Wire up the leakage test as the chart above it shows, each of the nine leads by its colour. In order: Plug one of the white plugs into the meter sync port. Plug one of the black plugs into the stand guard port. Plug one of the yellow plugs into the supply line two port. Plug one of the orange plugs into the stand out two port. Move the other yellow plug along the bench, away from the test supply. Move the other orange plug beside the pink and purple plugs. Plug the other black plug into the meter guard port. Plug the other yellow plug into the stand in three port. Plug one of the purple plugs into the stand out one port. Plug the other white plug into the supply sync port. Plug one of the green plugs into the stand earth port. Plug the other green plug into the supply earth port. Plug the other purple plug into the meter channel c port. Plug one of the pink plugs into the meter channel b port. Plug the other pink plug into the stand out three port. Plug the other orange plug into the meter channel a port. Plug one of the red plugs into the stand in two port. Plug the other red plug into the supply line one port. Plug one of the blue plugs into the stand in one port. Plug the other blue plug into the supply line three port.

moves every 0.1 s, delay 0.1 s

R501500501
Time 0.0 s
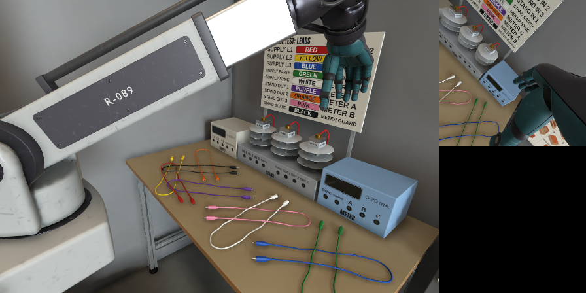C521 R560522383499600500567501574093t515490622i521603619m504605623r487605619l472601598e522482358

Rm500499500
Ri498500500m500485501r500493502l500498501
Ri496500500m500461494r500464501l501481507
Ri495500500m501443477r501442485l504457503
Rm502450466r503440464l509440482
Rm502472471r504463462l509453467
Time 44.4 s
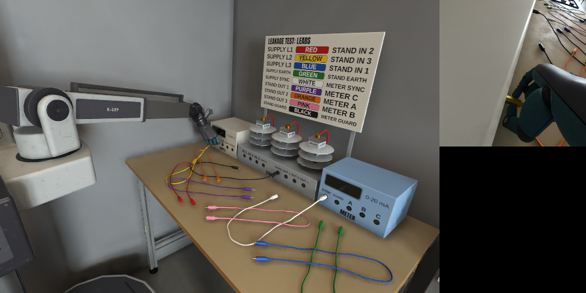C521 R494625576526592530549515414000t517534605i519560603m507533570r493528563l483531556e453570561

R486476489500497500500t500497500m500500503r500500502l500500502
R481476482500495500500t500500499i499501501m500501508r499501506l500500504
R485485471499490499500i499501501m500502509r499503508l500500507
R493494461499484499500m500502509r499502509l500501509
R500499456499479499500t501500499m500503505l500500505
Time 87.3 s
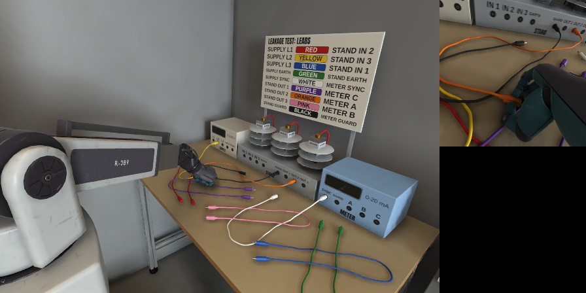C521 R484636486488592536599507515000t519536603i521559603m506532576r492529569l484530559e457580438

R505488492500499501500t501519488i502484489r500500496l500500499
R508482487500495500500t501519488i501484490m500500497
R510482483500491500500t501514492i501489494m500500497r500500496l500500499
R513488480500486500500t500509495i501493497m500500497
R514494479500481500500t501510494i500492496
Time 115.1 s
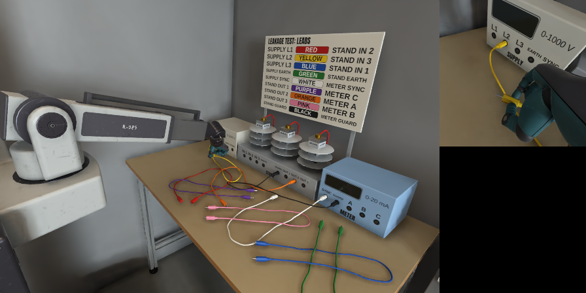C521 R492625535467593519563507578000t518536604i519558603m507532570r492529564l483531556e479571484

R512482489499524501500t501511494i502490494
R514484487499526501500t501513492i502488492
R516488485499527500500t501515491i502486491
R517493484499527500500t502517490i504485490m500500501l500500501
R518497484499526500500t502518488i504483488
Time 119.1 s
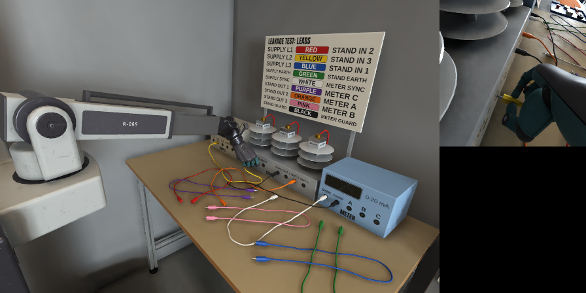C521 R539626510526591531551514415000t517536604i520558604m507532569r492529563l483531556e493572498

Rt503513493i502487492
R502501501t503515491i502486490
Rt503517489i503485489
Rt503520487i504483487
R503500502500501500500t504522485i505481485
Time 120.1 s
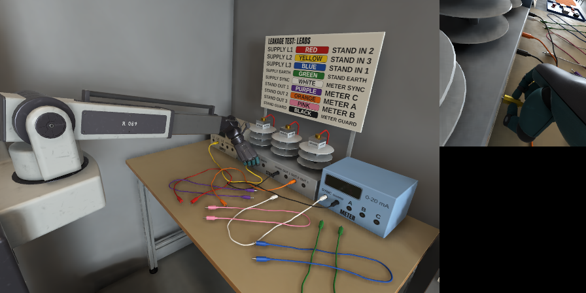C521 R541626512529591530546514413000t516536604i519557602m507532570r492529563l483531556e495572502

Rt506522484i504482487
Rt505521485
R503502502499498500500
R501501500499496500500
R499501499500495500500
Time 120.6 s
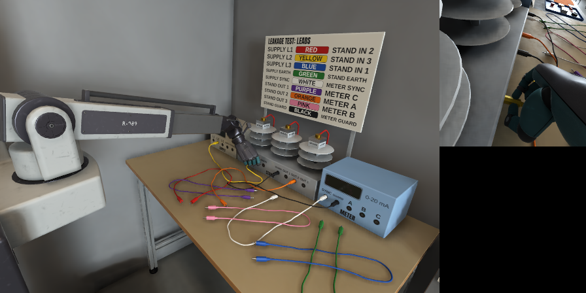C521 R541626512528591530547514413000t515537604i519557602m507532570r492529563l483531556e495572502

R498501498500496500500
hold
hold
R500501499t503519487i503484489l500500501
R500501500t501509495i501493496r500500499
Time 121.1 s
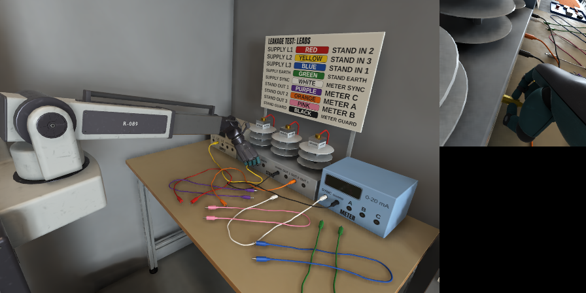C521 R541626512527591531550514415000t517537605i520557602m507532570r492529563l483531556e494571500

Rt500499500i500501500r501500500l501500500
Rr499500500l501500500
Rt500499499r499500500
R500499499i500501500
R498491498t500498500i499502501
R494481495t500496500i499503501
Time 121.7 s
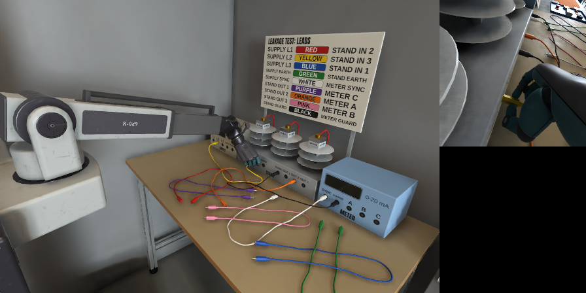C521 R540626511527591531550514415000t516534605i519559603m507532570r492528564l483530556e494570500

R487477490500501499500t500497500i499503501m500500504r500500503l500500502
R482479486500503499500t501499499m500501507l500500508
R480487480499507500500i500502501r499501509l500500507
R481494475499511500500i500501501m500503510r499501506l500501509
R483499471498514500500
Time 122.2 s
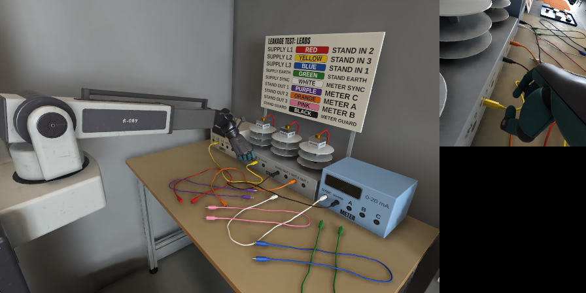C521 R532616503530591528544513411002t517531604i518563604m507533577r492529571l483530562e485563493

R485500470498516500500r500501503
R487501470498517501500m499501503r500501503l500501504
R488501469497517501500m499501503r500501503l500501502
R488501469497517501500r500501502l500501502
R488501469498518501500m500501502l500501502
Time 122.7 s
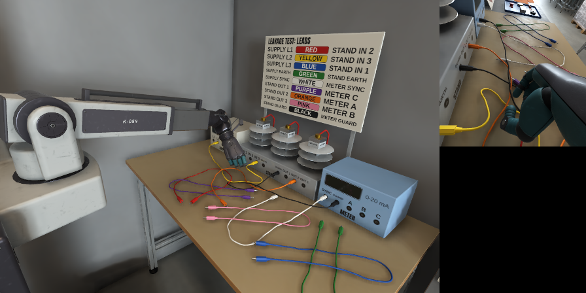C521 R524616487537592515517510402003t517532604i518563605m506536585r491531577l482531568e482563487

R488502468498517501500l500501502
R489502469498515501500
R490501473498511501500
R492501478498507501500l500500501
R496501487499504500500
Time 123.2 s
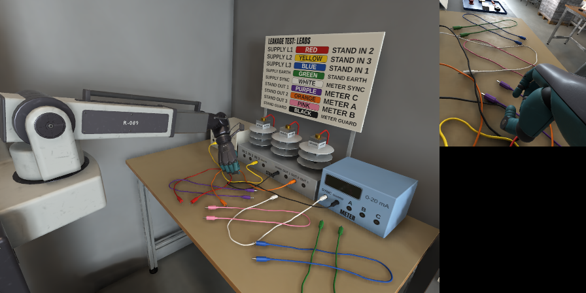C521 R518616470538592503491507401004t517532604i518563605m506536586r491531578l482532570e481563479

hold
R501500500
hold
R502501500
R508506499500497501500
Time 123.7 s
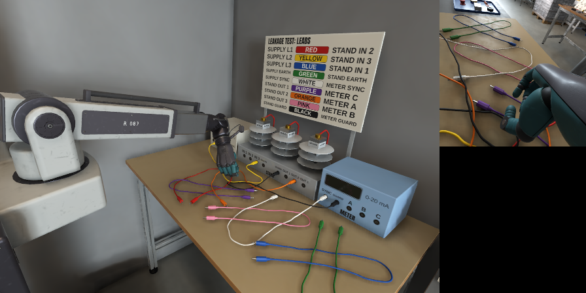C521 R518616468539592502489507401004t517532604i518563605m506536586r491531578l482532570e481564478

R516513499500494501500
R524521498500490500500
R528527497500488500500
R524531498501491500500
R516532499501495500500
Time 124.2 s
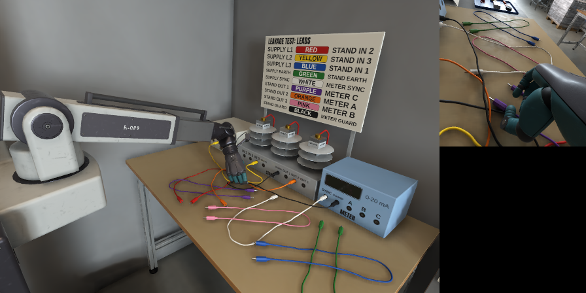C521 R529628468537593508504507400004t517532604i518563605m506536586r491531578l482532570e488573475

R509527499
R503519500
R500509500
hold
Rt499500501
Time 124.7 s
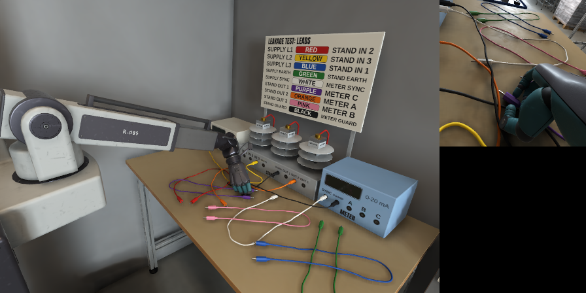C521 R531636467537593509506507400003t519532603i519562604m506536586r491531578l482532570e490580475

Ri499502502
hold
Ri500498501
Ri500496500
hold
Ri500496500
Rt499502500i500499500
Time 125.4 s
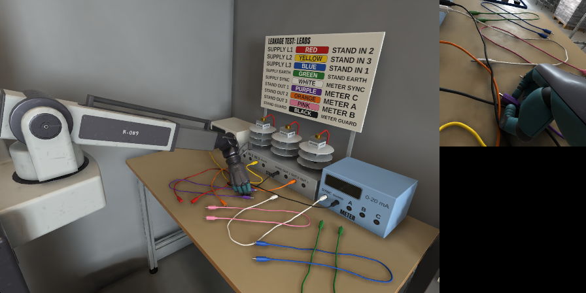C521 R531636467537593509506507400001t519532603i519559603m506536586r491531578l482532570e490580475

Rt499506499i501496498m500499498r500499497l501500498
Rt499510497i501493496m500498496r500499496l502499496
Rt500510496i502491495m500498496r500499496
R501504499m500498496r500499496l502499496
Ri502491495m500498496r500499496l501499496
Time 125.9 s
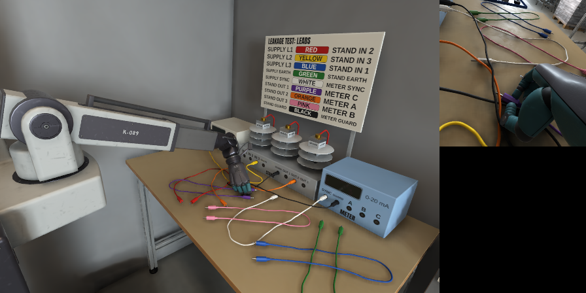C521 R531636468537593509506508400000t519535603i520558603m506534582r492530574l483531566e490580475

Rt499509497m500499496r500499496l501499496
Rt499509496m501499496r500499496l501500496
Ri500490494m501499496r500499496l501500497
Rt499509496m500499496r500499496l501500497
R503497499t500515492i503485490m500499496r500499496
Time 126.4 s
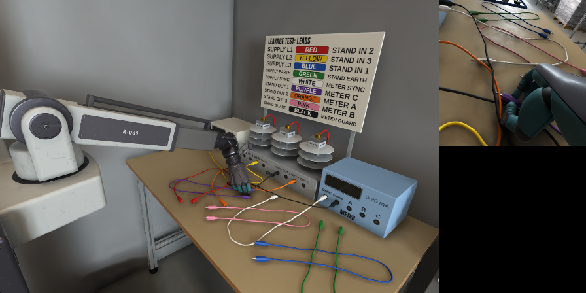C521 R531636468537592509506508400000t519536603i519558603m507532576r492529569l484530559e490580475

R505487500t501518489i504482487m500500496r500500496
R508481501500498500500l500501499
R510479501500497500500t501514491i503488492m500500497r500500497l500501499
R513481500501493501500t500509494i501492495m500500497r500500496l500501499
R516484500501489501500
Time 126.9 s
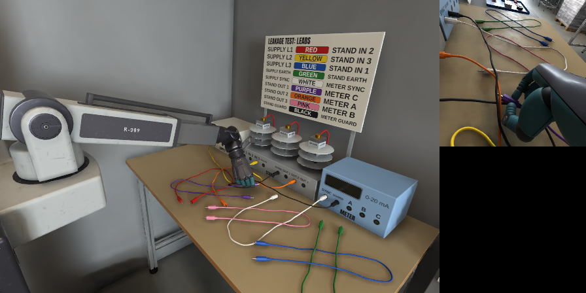C521 R534628468536593511510508401000t518536605i519556603m507532571r492528565l483531557e492574474

R518489499501486501500
R520492498502484501500t501509494
R522495498502483501500t501510493i502490494
R523499498502483501500t501512492i502489493
R523502498501484501500t502514490i503487491
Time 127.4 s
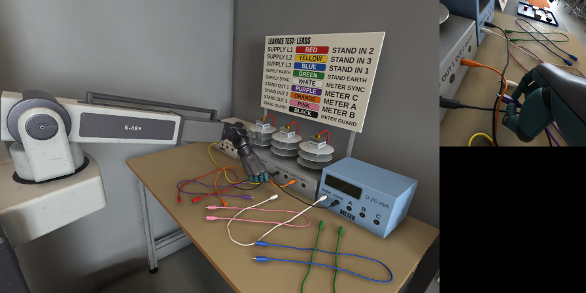C521 R546623468527593524540512409000t518536605i521556603m507532569r492528564l483531556e499568466

R522503499501484501500t502516489i501485490
R522503501501486501500t503518487i502484489
R522503503501490501500t503520486i504483488
R520504505501495501500t502518487i503484489
R517504508500498500500t502516489i503487491
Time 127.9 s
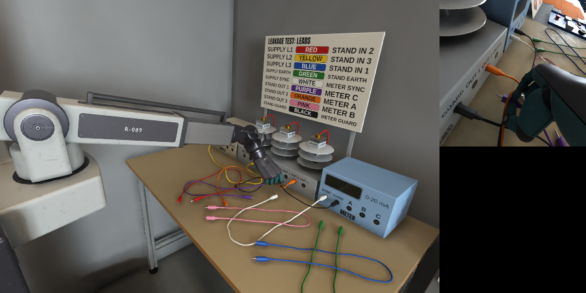C521 R557625469519594530558514420000t518536605i519556603m507532569r492528564l483531556e508569461

R512503507t501511493i502490494
Rt501510494i502491495
hold
Rt501510493
hold
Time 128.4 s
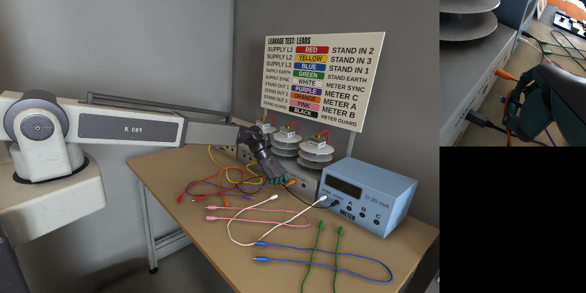C521 R559626471519593530558514420000t517536606i521556603m507532569r492528564l483531556e511570463

R501501500501500500500
R503501501501501499500
R504501502502502498500
R505501504502502498500
R505501504501502498500
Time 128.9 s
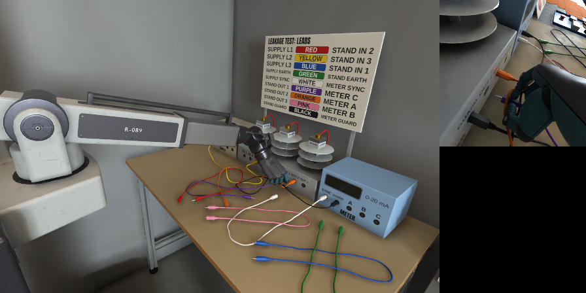C521 R561626472522592532557515419000t517536605i521556603m507532569r492528564l483531556e511570463

R505501503
R505500503
R505500503
R505501503
R505501504
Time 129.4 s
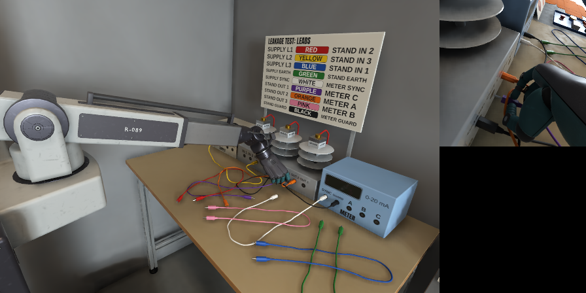C521 R563626473523592532556514418000t517536605i521556603m507532569r492528564l483531556e513571465

R505500504
R505500504
R506501504t502512492i501489493m500501501
Rt502514490i501487491r499501499
Rt503516489i502486490
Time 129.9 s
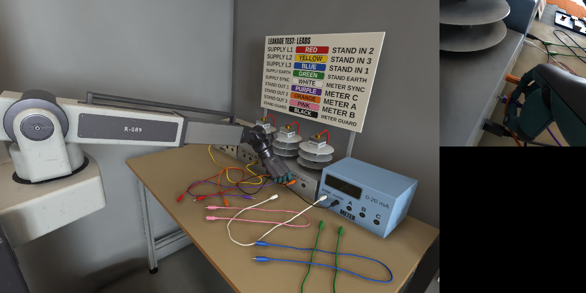C521 R565626475523592532556514418000t516536605i519556603m507532569r492528564l483531556e515571467

R502501501t504518488i504485489
Rt504519486i504483487r500500499
Rt504522484i504481485
R504501503500501501500t504523483i505481484
R506501505500503501500
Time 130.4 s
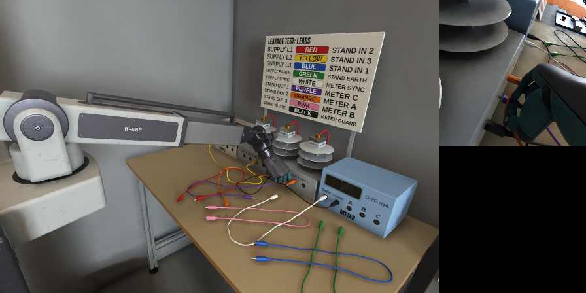C521 R565626475523592532555514418000t516536605i519556603m507533570r492529564l483531556e516571467

R507501506500503500500t505523482
R507501507500503500500
R507501507500504500500
R508501507500503500500
R506502506500502500500
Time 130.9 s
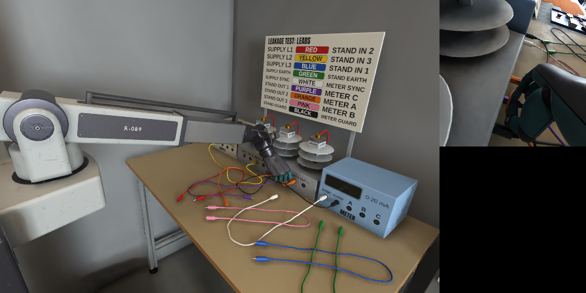C521 R567626476525592530550514414000t514537605i519556603m507533570r492529564l483531556e518571470

R505502505500500500500
R503502502500498500500
R501502500500496500500
R499502499500495501500
R498501498500496501500
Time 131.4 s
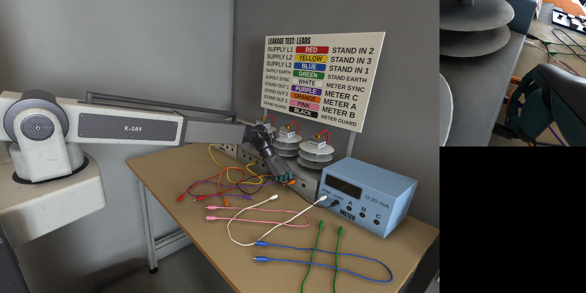C521 R567626476524592531553514417000t515537605i519556603m507533570r492529564l483531556e517571469

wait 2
R500501500t504522484
R501501500500501500500t503517489i503486489m500500503r500500503l500500502
Rt502506496i501497497m499502510r499501509l500500508
Rt501497499i499506501m499502511r499501508l500501509
Rt501495500i498507502m499503510l499501511
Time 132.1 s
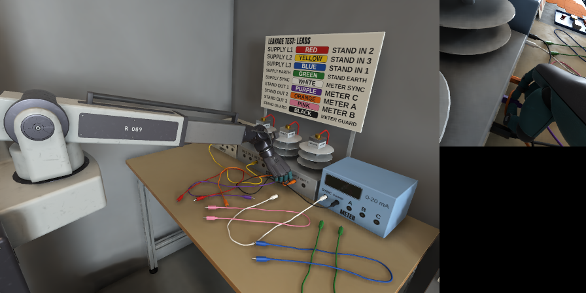C521 R566626476523592531554515417000t516537605i520557603m507533576r492529570l483531561e517571468

R500499500t501494500i498507502m500502506r500501503
R498491498i498507502m500503506r500501503l500500504
R494483495500499500500t501495500i499506502m500503507r500501503l501501503
R484478487i499504501m500501504r500501503
R474479478t500499500i499501500m500500501
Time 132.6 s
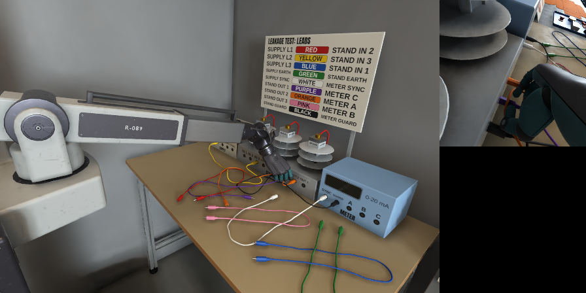C521 R564621474523592532555515418007t518530604i518566605m506537588r492531577l482532570e513565465

R466487466499500499500t500505499i501495498m500498497r500500499l501500500
R464495458498500498500t500510496i502489495m500498496r500499496l501499497
R467500457497501498500t499501500i500498500m500500499r499500500l500500501
R471502461496501498500t500502499i500498499m500500499r500500499l501500500
R478502471496501498500t500496502i499504502m500501502r500500502l500501502
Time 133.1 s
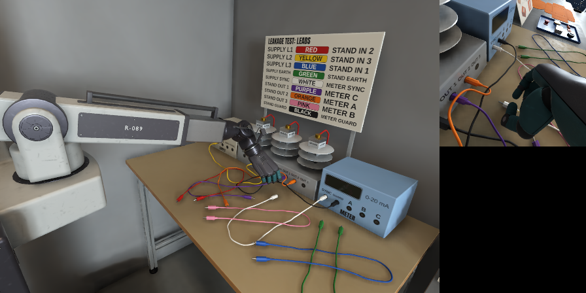C521 R547616454526592529555511417000t518535602i519560603m506536585r491531577l482532569e493562447

R485501480r500500501
R493501489
hold
hold
hold
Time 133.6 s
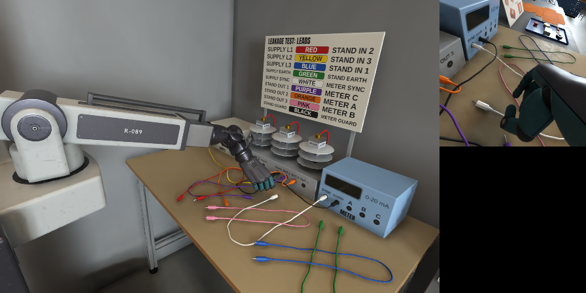C521 R541616446528592526554508416003t518532604i518563604m506537587r491531578l481532570e489563443

hold
hold
R507506505
R514514509
R521522514
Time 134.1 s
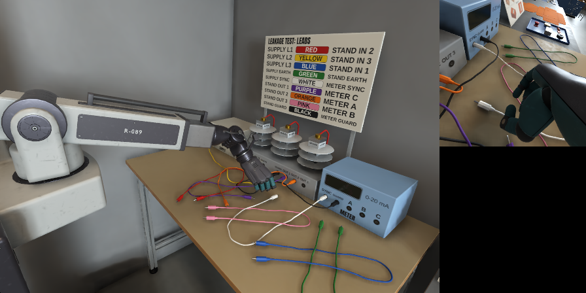C521 R544619448528592526554508416003t518532604i518563604m506537587r491531578l481532570e492565445

R524527516499500500500
R520531513
R514532509
R507526505
R502518502
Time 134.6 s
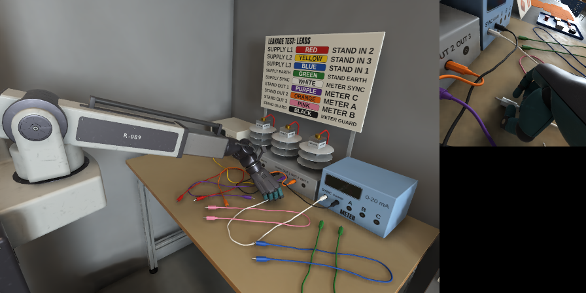C521 R553635454528593525554507416003t518532604i518563604m506537587r491531578l481532570e501579451

R500509500
R500504500
Ri499503502
Ri499503503
Rt499502500i499501502
Rt499505500i500497501
hold
Rt500504500i500497501
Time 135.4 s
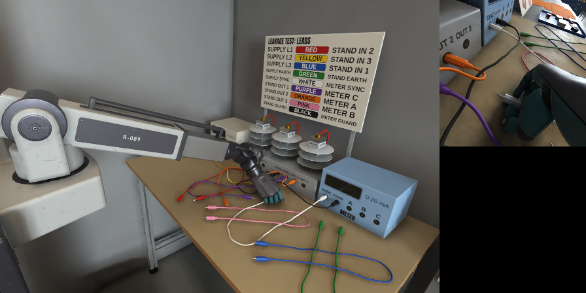C521 R553636454528593525554507416000t518534604i519560603m506537587r491531578l481532570e501580451

Rt500502499i500499500m500499499r500500499l501500500
Rt500506497i501496498m500498496r500499496l501499497
Rt500509495i501493496m500498496l502499496
Ri501493497m500498496r500499496
Rt500509496i501492497m500498496r500499496l502500496
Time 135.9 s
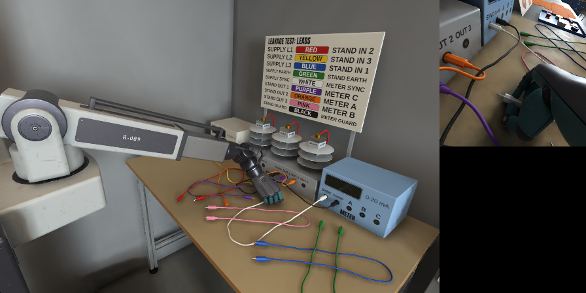C521 R553636454528593525554507416000t518536603i519559602m507535584r491530575l482531567e501580451

Rm500498496r500499496l501500496
Rm500499496r500499496l501499496
R500501501t501511494i502490495m500499496r500499496l501499496
R499492503t501517490i503485491m500499496r500499496l501500496
R498480506t502517489i504484489m500499496r500499496
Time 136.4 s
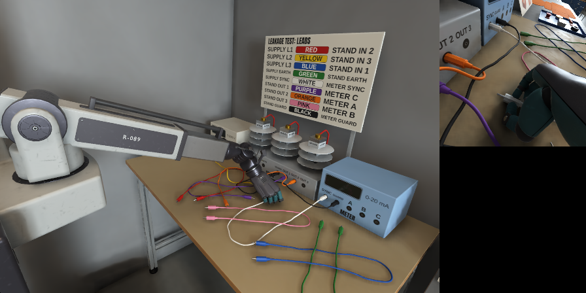C521 R552636454528593525554507416000t518537603i519559603m507533577r492529570l483530561e501579452

R495468511t502515492i503487492m500499496r500499496l500500498
R491463518t501510495i501492496m500499496r500500496l500500498
R484467529500499501500m500500497
R478475539t501512493i502490494m500501498r500500497
R474487546501499501500t502514492i503487492m500501498r500501497
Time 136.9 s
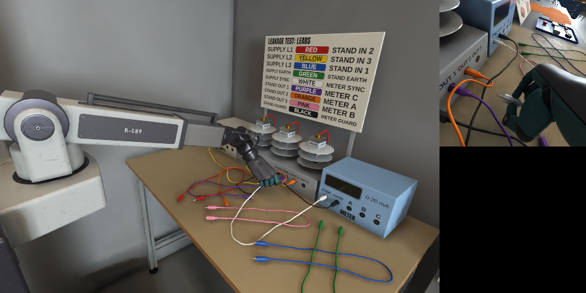C521 R547619465527593525555507417000t517536604i519559604m507532572r492528565l483531557e494565461

R473497549501499502500t502515490i503486490
R472501549501499502500t503517489i504485489
R472501549501498502500t503519487i504483488
R472502549i504484489
R472502550501499502500
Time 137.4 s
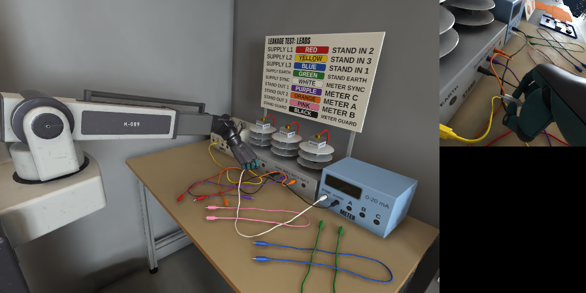C521 R531617490525593527556509418000t517537604i519558603m507532570r492529564l483531556e483564483

R472502549501499502500t503517489i503485490
R472502548501499502500t503518488
R472502549501498502500t503519488i504484489
R472502549501498502500t503517489i503485490
R472502549501499502500t503515491i503487492m500500499
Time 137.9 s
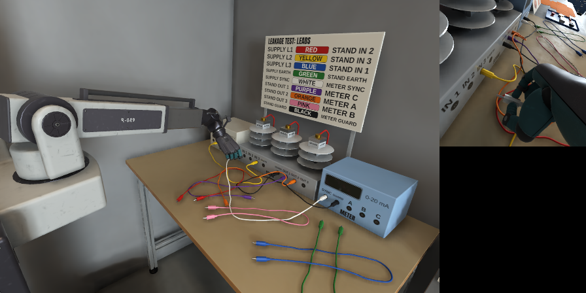C521 R515618517522593528558511419000t517537604i519558603m507532570r492529564l483531556e471564505

R474503548501499502500t502514492i502489493
R480508546t502512493i502490494
R488512542501499501500t502510494i501492495
R500515529
R508516515t502509495i501492496
